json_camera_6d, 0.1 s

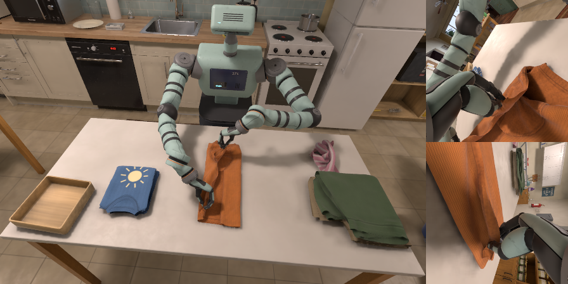R -33 241 831, -3 99 17, 100 4 -5, 0, tips 15 38 102, 18 50 106, 4 44 103. L 56 16 996, -13 80 59, 99 14 3, 0, tips 9 -42 101, 18 -44 105, 1 -45 105. Base. Camera 1610, 2 -72 -70
{"right": {"position": [-0.033, 0.241, 0.831], "rotation": [0.057, -0.167, 0.984, 0.998, 0.036, -0.052], "gripper": 0.000, "thumb": [0.015, 0.038, 0.102], "index": [0.018, 0.050, 0.106], "middle": [0.004, 0.044, 0.103]}, "left": {"position": [0.056, 0.016, 0.996], "rotation": [0.059, -0.587, 0.808, 0.990, 0.136, 0.027], "gripper": 0.000, "thumb": [0.009, -0.042, 0.101], "index": [0.018, -0.044, 0.105], "middle": [0.001, -0.045, 0.105]}, "base": [0.000, 0.000, 0.000]}

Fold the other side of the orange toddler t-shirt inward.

{"right": {"position": [-0.029, 0.245, 0.834], "rotation": [0.055, -0.168, 0.984, 0.997, 0.054, -0.046], "gripper": 0.000, "thumb": [0.017, 0.063, 0.088], "index": [0.017, 0.027, 0.094], "middle": [0.004, 0.037, 0.100]}, "left": {"position": [0.067, 0.027, 1.005], "rotation": [0.081, -0.586, 0.806, 0.985, 0.173, 0.026], "gripper": 0.000, "thumb": [0.017, -0.063, 0.087], "index": [0.016, -0.024, 0.093], "middle": [0.004, -0.035, 0.100]}, "base": [0.000, 0.000, 0.000]}
